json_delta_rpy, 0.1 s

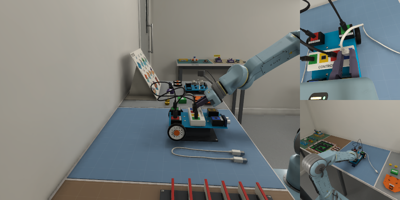R 512 -32 99, 82 0 -57, 0 -100 0, 16. Base. Camera 609 837 376, 9 -95 -29, -100 -9 -1

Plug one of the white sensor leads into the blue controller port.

{"arm": {"position": {"x": -0.3, "y": -0.5, "z": -0.5}, "grip": 0.40}}
